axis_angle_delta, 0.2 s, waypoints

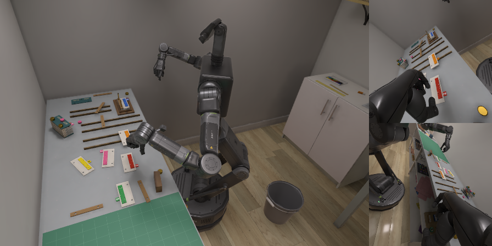R 370 -403 968, 0 2 -100, 8 100 2, 36, tips 15 11 112, 15 83 114, 6 43 74, -9 40 66, -21 39 59. L 329 380 966, 0 0 -100, -64 76 0, 13, tips 17 -27 106, 17 -67 108, 6 -43 74, -10 -40 66, -21 -39 60. Base. Camera 55 1222 1811, 5 -79 -61, -99 -12 6

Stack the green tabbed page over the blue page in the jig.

right position: 0.0 0.0 0.0; rotation: 0.98 0.03 -0.21 0.1; gripper: 3.7; thumb: 0.0 0.0 0.0; index: 0.0 0.0 0.0; middle: 0.0 0.0 -0.1; ring: 0.0 0.0 0.0; little: 0.0 0.0 0.0
left position: 0.0 0.0 0.0; rotation: 0.97 0.20 -0.15 0.1; gripper: 1.3; thumb: 0.0 0.1 0.1; index: 0.0 0.0 0.0; middle: 0.0 0.0 0.0; ring: 0.0 0.0 0.0; little: 0.0 0.0 -0.1
base: -0.6 0.7 4.9
